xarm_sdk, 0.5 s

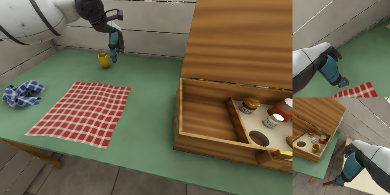R 418 -595 280, 0 0 -100, 100 -4 0, 100, tips 21 -2 154, 30 118 154, 6 118 154. L 751 329 167, -1 -1 -100, -98 -18 1, 84, tips 21 -5 153, 30 -110 155, 5 -110 155. Base. Camera 252 24 442, 66 21 -72, 30 -95 0
right.set_servo_cartesian([417.9, -595.4, 280.4, 180.0, 0.1, 88.0])
right.set_gripper_position(714)
right.move_thumb(21.2, -2.3, 153.6)
right.move_index(29.8, 118.2, 154.5)
right.move_middle(5.9, 118.0, 154.4)
left.set_servo_cartesian([751.0, 329.4, 167.5, 179.2, -0.3, -79.6])
left.set_gripper_position(600)
left.move_thumb(20.9, -5.4, 153.1)
left.move_index(30.0, -109.6, 154.6)
left.move_middle(5.4, -110.0, 154.7)
base.move(0.0, 0.0, 0.0)

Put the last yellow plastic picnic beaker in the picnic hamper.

right.set_servo_cartesian([417.9, -595.2, 279.8, 180.1, 0.1, 88.0])
right.set_gripper_position(716)
right.move_thumb(21.4, -2.6, 153.5)
right.move_middle(5.9, 118.2, 154.5)
left.set_servo_cartesian([816.7, 435.2, 166.5, 179.5, -0.2, -74.8])
left.set_gripper_position(604)
left.move_thumb(20.9, -5.5, 153.2)
left.move_index(30.0, -109.8, 154.6)
left.move_middle(5.4, -110.2, 154.7)
